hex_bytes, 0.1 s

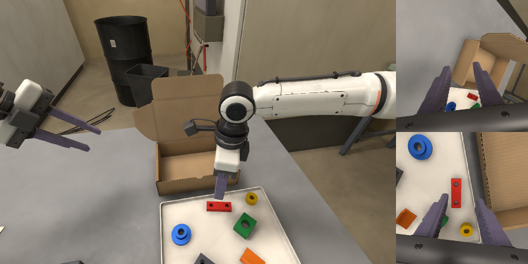R 59 437 298, -5 100 0, 17 1 99, 50. L -281 326 364, 52 78 34, 53 -61 59, 40. Base. Head -10 40. Camera 534, 0 64 77, 100 0 0

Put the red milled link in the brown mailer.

7F97DC8897F87E27939C8800800800800800800AF4800800800800800
